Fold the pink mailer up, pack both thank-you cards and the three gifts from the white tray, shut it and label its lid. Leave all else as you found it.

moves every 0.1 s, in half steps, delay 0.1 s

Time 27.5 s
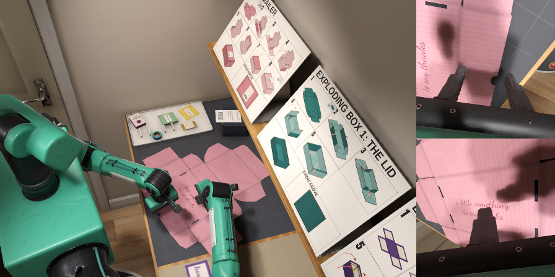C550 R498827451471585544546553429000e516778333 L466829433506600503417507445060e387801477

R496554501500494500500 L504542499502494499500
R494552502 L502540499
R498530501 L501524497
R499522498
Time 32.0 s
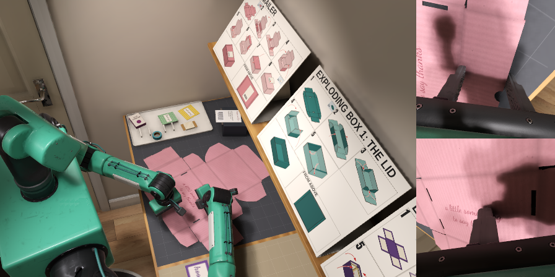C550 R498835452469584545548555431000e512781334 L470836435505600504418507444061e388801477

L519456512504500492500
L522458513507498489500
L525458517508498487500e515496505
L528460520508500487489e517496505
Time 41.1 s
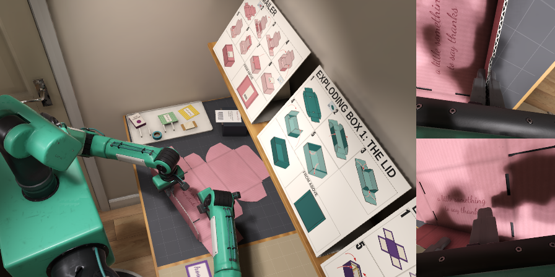C550 R501830437474588540548548427000e518777320 L470828453501600500417501444002e386794488

R515500388489500493500
R505500390487500494500
R488502394487500492500
R459504408484498491500
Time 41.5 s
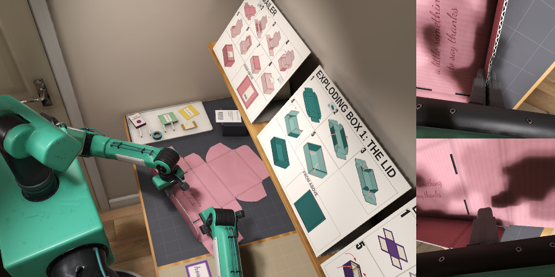C550 R504830414479592533551539423000e519774301 L470828453501600500417501444002e386794488

R431506431483498489500e495498474
R416506479484500491500e495514521
R421508524487500494500e492526562
R448506550492500496500e493526577
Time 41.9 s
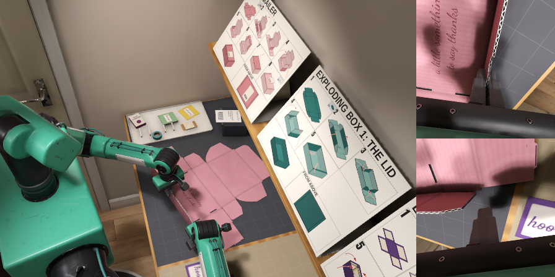C550 R490831404485596523553527420000e518776303 L470828453501600500417501444002e386794488

R485504554
R529502539
R557498524
R567496527
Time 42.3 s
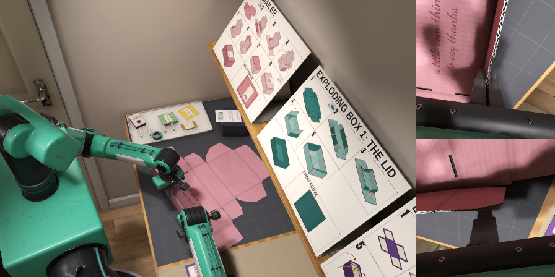C550 R490832413487597520553524419000e519776311 L470828453501600500417501444002e386794488

R557498541503500501500
R540498560503500503500
R520498569505500502500
R492498573507500502500e494504561
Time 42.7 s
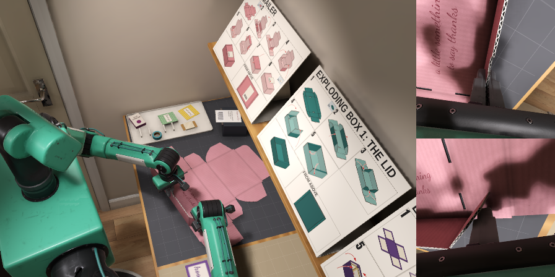C550 R500831423485596521553526419000e519776320 L470828453501600500417501444002e386794488

R468500566508500504500e490508555
R454500548508500504500
R445498530508500504500
R441500514
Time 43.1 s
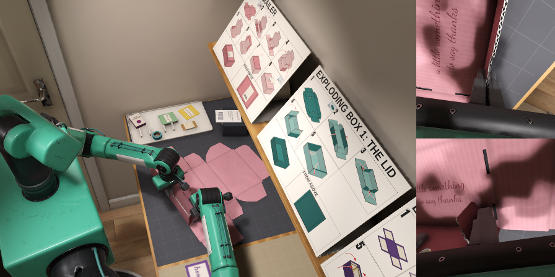C550 R494831435482595526553531421000e517778329 L470828453501600500417501444002e386794488

R447500506505500502500
R466500501
R491500499
R527500492497500499500
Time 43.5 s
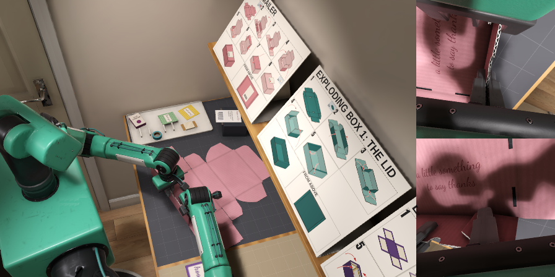C550 R486831436482594529552534422000e515780329 L470828453501600500417501444002e386794488

R565500481493500498500
R583498458493504498500
R577496441495510504500e523476445
R569494448500528519500
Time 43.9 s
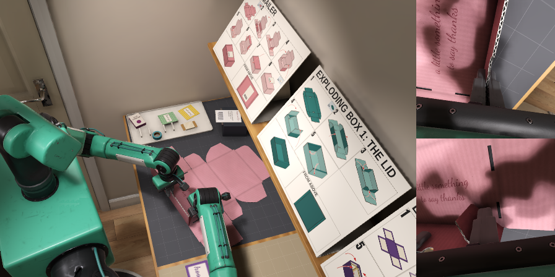C550 R499831431483595525551531419000e519776322 L470828453501600500417501444002e386794488

R572488470508546535500
R573488485514556544500
R573488491514558546500
R571492498511556549500
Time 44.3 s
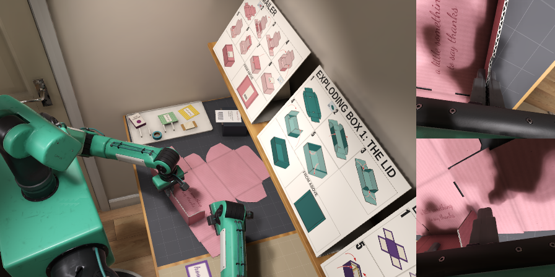C550 R513829425470587538513544411000e517778310 L470828453501600500417501444002e386794488

R572498504508552552500
R570502513506548557500
R569508520502542561500
R566512525499538564500
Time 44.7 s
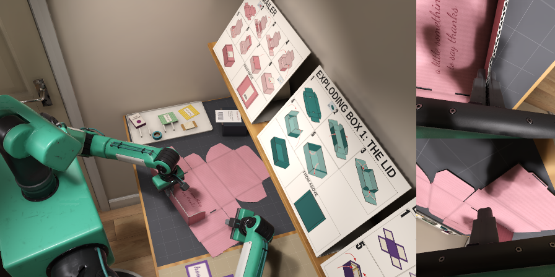C550 R529829427455570556463543417000e514782313 L470828453501600500417501444002e386794488

R565514528499536564500
R566514530499534564500
R563514528499532562500
R541508519500522540500
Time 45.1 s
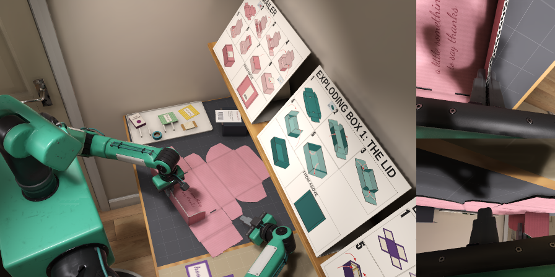C550 R543832433443546568430516431000e513782331 L470828453501600500417501444002e386794488

hold
hold
hold
hold
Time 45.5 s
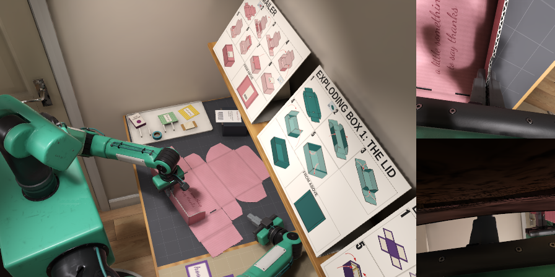C550 R546833434443539572424507436000e513781335 L470828453501600500417501444002e386794488

hold
R498500501
R499500503
hold
hold
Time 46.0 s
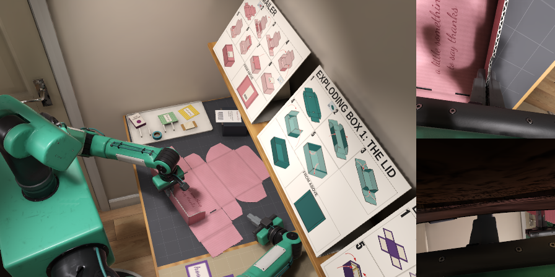C550 R546833435443539572424507436000e513781335 L470828453501600500417501444002e386794488

hold
L494504502492498496500
L493494505487500492500
L491484505481500490500
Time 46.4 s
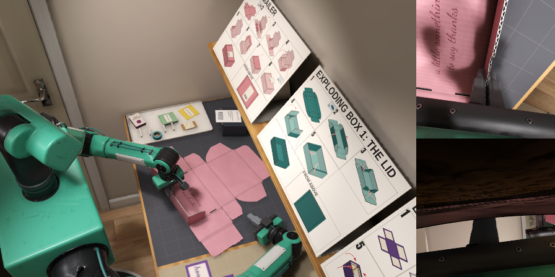C550 R547833435443539572424507436000e513781335 L470827454503600497417500444002e384793489

R494498502 L493480505481502490500
R481498519 L494486502489500493500
R468500537 L497494499494500496500
R462500548
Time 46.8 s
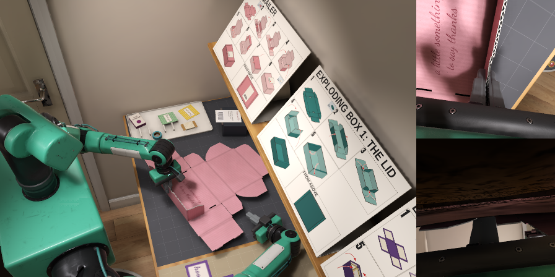C550 R543833439443539572424507436000e512782337 L469824455507599490417500445002e380792491

R462500548e491500529
R461498550e492498531 L499500498
R462498548e491500533
R460498548
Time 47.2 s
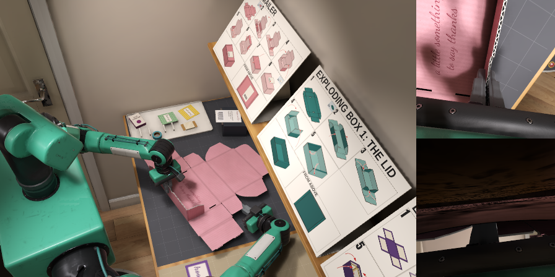C550 R535833449443539572424507436000e509782342 L469824455507599489417500445002e379792491

R465500544 L499502498
R477498530 L499510496503500503500
R491498510 L501518496511500507500
L502522493514500510500
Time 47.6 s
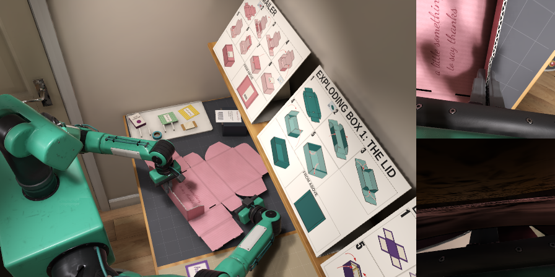C550 R531834456443539572424507436000e507783346 L469826455505600493417501444002e381793490

L500522494514500510523
L499520496508502510500
L497520499501502508540
L499514498497500503524
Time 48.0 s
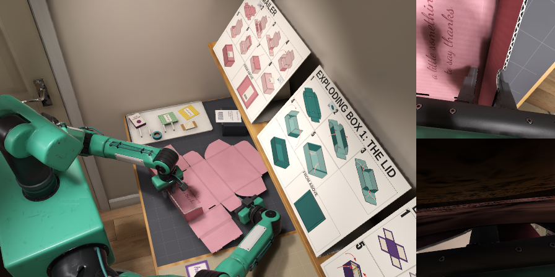C550 R531833456443539572424507436000e507783346 L469830454500600500417500445043e385794489

L497512497499500503527
L491510493499500503500
L488510489499500503520
L483512489
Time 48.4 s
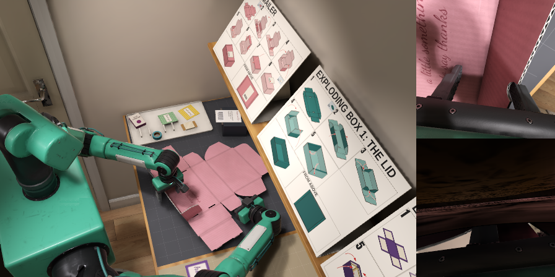C550 R531833456443539572424507436000e507783346 L468832453498600499417497445090e384794488

L483512489498500501500
L488516491
L494520496
L497524497
